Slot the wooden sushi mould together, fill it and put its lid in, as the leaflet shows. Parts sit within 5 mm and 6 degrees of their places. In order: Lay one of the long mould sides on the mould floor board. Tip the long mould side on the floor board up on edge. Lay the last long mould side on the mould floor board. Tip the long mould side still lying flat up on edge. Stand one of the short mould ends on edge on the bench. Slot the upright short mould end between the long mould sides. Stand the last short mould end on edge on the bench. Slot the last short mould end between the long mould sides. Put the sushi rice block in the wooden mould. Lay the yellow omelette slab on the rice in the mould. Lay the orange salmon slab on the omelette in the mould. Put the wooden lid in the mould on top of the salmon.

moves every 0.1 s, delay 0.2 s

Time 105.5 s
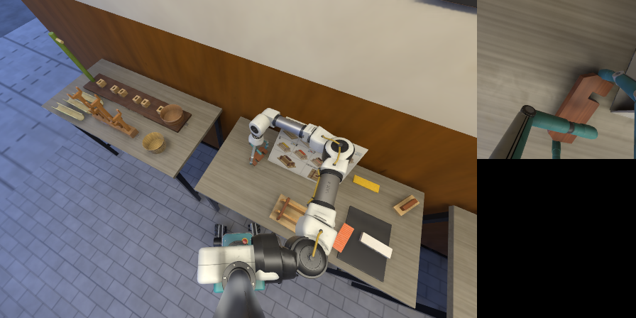C565 R523746381488599512573517434131t500553655i571540700m430540700e602650323

R492484472534499538500
R493488473533499537500
R494491476528499531500
R494494480522499525500
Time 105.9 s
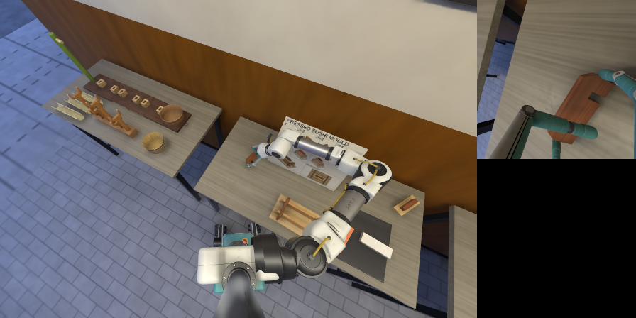C565 R518739376452575546556566449131t500553655i571540700m430540700e626658301

R495496484517499519500
R495498486515499516500
R496499488513499515500
R496499489512499513500
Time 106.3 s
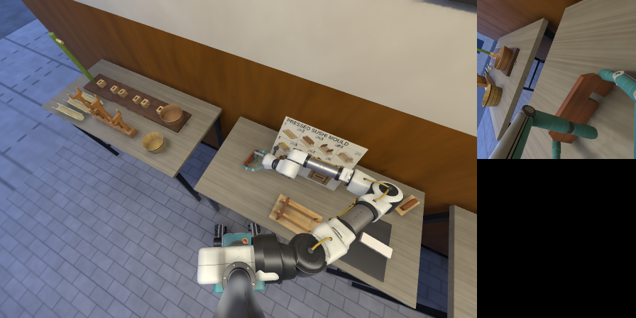C565 R516736371436549559536587467131t500553655i571540700m430540700e634667287

R498500491511500512500
R498500493508500508500
hold
hold
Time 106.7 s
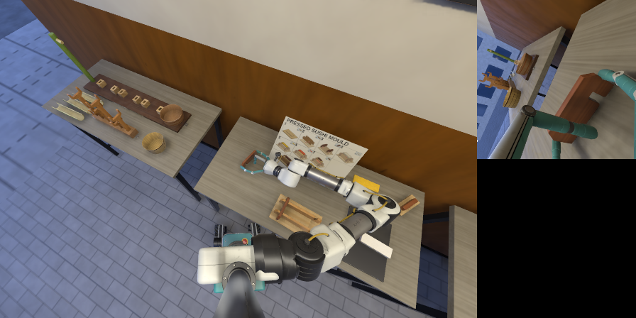C565 R514735369430533563524594478131t500553655i571540700m430540700e635679278

hold
hold
hold
R500501498500500501500
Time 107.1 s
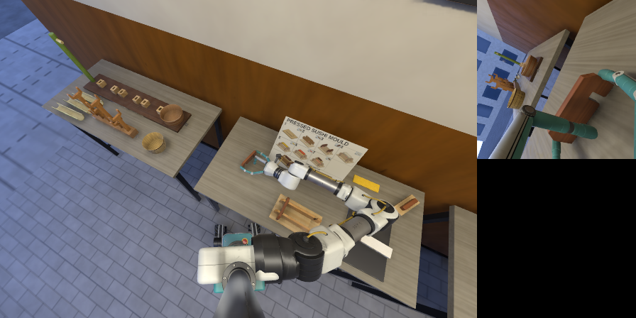C565 R514735369430531564523595479131t500553655i571540700m430540700e636680277

R500503498500500502500
R500504498
hold
hold
hold
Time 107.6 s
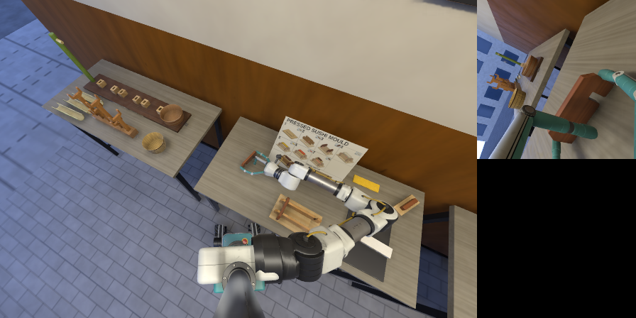C565 R515736368429530564521595479131t500553655i571540700m430540700e635682276

hold
Ri504502501m496502501
Ri502501502m498501502
hold
Ri506504499m494504499
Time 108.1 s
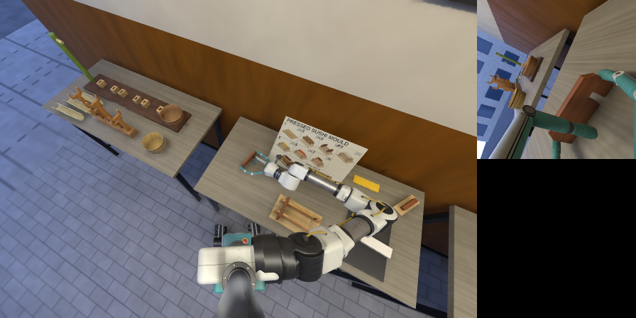C565 R515737369429530564521596479134t500553655i572542701m428542701e635682276

hold
hold
Ri502501499m498501499
hold
